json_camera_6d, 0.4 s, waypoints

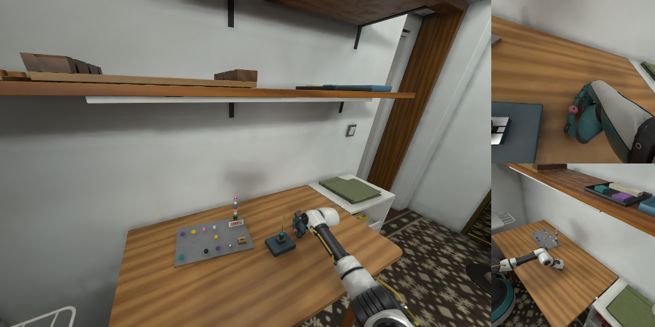R 239 335 829, -28 88 38, -3 -40 92, 8, tips 18 31 106, 18 62 108, 6 44 65, -10 43 58, -22 41 52. Base. Camera 628, 3 -92 -40
{"arm": {"position": [0.239, 0.335, 0.829], "rotation": [-0.958, -0.250, -0.139, -0.029, -0.399, 0.916], "gripper": 0.008, "thumb": [0.018, 0.031, 0.106], "index": [0.018, 0.062, 0.108], "middle": [0.006, 0.044, 0.065], "ring": [-0.010, 0.043, 0.058], "little": [-0.022, 0.041, 0.052]}, "base": [0.000, 0.000, 0.000]}

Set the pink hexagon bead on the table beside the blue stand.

{"arm": {"position": [0.239, 0.336, 0.829], "rotation": [-0.959, -0.246, -0.140, -0.031, -0.401, 0.916], "gripper": 0.019, "thumb": [0.017, 0.022, 0.106], "index": [0.017, 0.070, 0.108], "middle": [0.006, 0.043, 0.072], "ring": [-0.010, 0.041, 0.062], "little": [-0.021, 0.040, 0.058]}, "base": [0.000, 0.000, 0.000]}
